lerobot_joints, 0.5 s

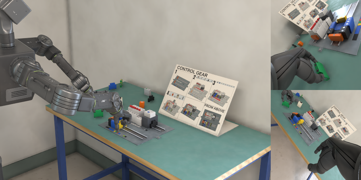R joints 62 89 -83 121 69 -35 15, 431 -330 150, 0 1 -100, 90 43 0, 21, tips 12 16 104, 12 62 105, 5 37 62, -9 34 56, -18 33 50. L joints 85 36 -125 96 31 -36 83, 547 137 41, 0 0 -100, -96 30 0, 22, tips 13 -15 104, 12 -63 105, 6 -37 62, -9 -34 55, -18 -33 50. Torso joints 830. Base. Camera -392 -1804 973, 49 80 -35, 85 -52 -1
{"right_j1.pos": 61.7, "right_j2.pos": 88.6, "right_j3.pos": -83.4, "right_j4.pos": 121.3, "right_j5.pos": 68.7, "right_j6.pos": -35.3, "right_j7.pos": 14.8, "right_grip.pos": 26, "right_thumb_x.pos": 12.3, "right_thumb_y.pos": 16.0, "right_thumb_z.pos": 104.2, "right_index_x.pos": 12.5, "right_index_y.pos": 62.4, "right_index_z.pos": 104.9, "right_middle_x.pos": 5.3, "right_middle_y.pos": 36.5, "right_middle_z.pos": 62.3, "right_ring_x.pos": -8.6, "right_ring_y.pos": 33.5, "right_ring_z.pos": 55.8, "right_little_x.pos": -17.7, "right_little_y.pos": 32.8, "right_little_z.pos": 50.0, "left_j1.pos": 84.7, "left_j2.pos": 36.4, "left_j3.pos": -124.7, "left_j4.pos": 95.9, "left_j5.pos": 31.4, "left_j6.pos": -35.9, "left_j7.pos": 83.2, "left_grip.pos": 28, "left_thumb_x.pos": 12.7, "left_thumb_y.pos": -15.1, "left_thumb_z.pos": 104.5, "left_index_x.pos": 12.5, "left_index_y.pos": -63.4, "left_index_z.pos": 105.1, "left_middle_x.pos": 5.7, "left_middle_y.pos": -36.7, "left_middle_z.pos": 61.7, "left_ring_x.pos": -8.7, "left_ring_y.pos": -34.0, "left_ring_z.pos": 55.3, "left_little_x.pos": -18.1, "left_little_y.pos": -33.3, "left_little_z.pos": 49.6, "t1.pos": 830.4, "forward.pos": 0.0, "left.pos": 0.0, "turn_left.pos": 0.0}

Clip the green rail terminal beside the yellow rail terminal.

{"right_j1.pos": 61.7, "right_j2.pos": 88.6, "right_j3.pos": -83.4, "right_j4.pos": 121.3, "right_j5.pos": 68.7, "right_j6.pos": -35.3, "right_j7.pos": 14.8, "right_grip.pos": 26, "right_thumb_x.pos": 12.4, "right_thumb_y.pos": 15.9, "right_thumb_z.pos": 104.2, "right_index_x.pos": 12.4, "right_index_y.pos": 62.2, "right_index_z.pos": 104.9, "right_middle_x.pos": 5.2, "right_middle_y.pos": 36.6, "right_middle_z.pos": 62.5, "right_ring_x.pos": -8.6, "right_ring_y.pos": 33.5, "right_ring_z.pos": 55.7, "right_little_x.pos": -17.4, "right_little_y.pos": 32.9, "right_little_z.pos": 50.1, "left_j1.pos": 87.0, "left_j2.pos": 36.8, "left_j3.pos": -124.7, "left_j4.pos": 97.8, "left_j5.pos": 33.7, "left_j6.pos": -37.2, "left_j7.pos": 82.2, "left_grip.pos": 2, "left_thumb_x.pos": 13.5, "left_thumb_y.pos": -29.8, "left_thumb_z.pos": 102.6, "left_index_x.pos": 14.0, "left_index_y.pos": -49.4, "left_index_z.pos": 103.2, "left_middle_x.pos": 5.7, "left_middle_y.pos": -36.7, "left_middle_z.pos": 59.2, "left_ring_x.pos": -8.7, "left_ring_y.pos": -34.0, "left_ring_z.pos": 53.3, "left_little_x.pos": -18.1, "left_little_y.pos": -33.3, "left_little_z.pos": 47.6, "t1.pos": 830.4, "forward.pos": 0.0, "left.pos": -0.1, "turn_left.pos": 0.0}
